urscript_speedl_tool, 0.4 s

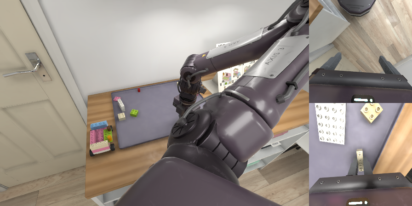R 136 521 434, 0 100 0, 63 0 -77, 14. L -443 406 40, 0 100 0, -45 0 -89, 110. Base. Head -63 43. Camera 545, 0 69 73, 100 0 0

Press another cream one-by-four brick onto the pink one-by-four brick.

speedl(in_tool([-0.067, -0.059, -0.106, 0.00, 0.00, -0.44]), a=5) # right
rq_move(255) # right
speedl(in_tool([0.000, 0.000, 0.000, 0.00, 0.00, 0.00]), a=5) # left
rq_move(0) # left
set_base([0.000, 0.000, 0.000])
set_head([0.00, 0.00])
